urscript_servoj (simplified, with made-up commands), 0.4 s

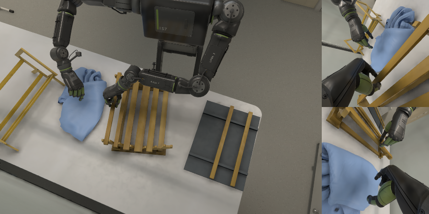R joints -47 68 25 104 103 -36 -90, 355 -453 851, 39 -19 -90, 44 90 0, 34, tips 15 13 125, 15 80 125, 6 43 75, -10 40 67, -21 39 60. L joints 54 -9 -91 85 22 -58 12, 373 -248 860, 43 3 -90, -12 99 -3, 7, tips 15 -31 124, 15 -60 126, 6 -45 63, -10 -43 56, -22 -41 51. Torso joints 470. Base. Camera 889 120 2009, -43 -10 -90, -21 98 -1
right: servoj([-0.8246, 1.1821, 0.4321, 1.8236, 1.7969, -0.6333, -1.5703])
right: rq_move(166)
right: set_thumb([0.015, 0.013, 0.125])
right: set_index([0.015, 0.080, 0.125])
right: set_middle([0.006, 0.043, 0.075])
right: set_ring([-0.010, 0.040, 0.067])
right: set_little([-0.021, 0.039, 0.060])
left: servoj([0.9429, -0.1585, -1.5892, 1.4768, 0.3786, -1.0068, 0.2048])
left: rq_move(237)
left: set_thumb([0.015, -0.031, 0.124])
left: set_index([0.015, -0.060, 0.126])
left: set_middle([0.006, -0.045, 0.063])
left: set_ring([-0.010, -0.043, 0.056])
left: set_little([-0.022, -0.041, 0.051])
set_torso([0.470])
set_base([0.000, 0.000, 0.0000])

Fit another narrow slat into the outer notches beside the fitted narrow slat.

right: servoj([-0.8275, 1.1805, 0.4362, 1.8253, 1.7959, -0.6347, -1.5698])
right: rq_move(167)
right: set_index([0.015, 0.081, 0.125])
right: set_ring([-0.010, 0.040, 0.066])
right: set_little([-0.021, 0.040, 0.059])
left: servoj([0.9392, -0.1552, -1.5868, 1.4780, 0.3843, -1.0006, 0.2050])
left: rq_move(221)
left: set_thumb([0.015, -0.026, 0.124])
left: set_index([0.015, -0.065, 0.126])
left: set_little([-0.021, -0.041, 0.051])
set_base([0.000, 0.000, -0.0001])
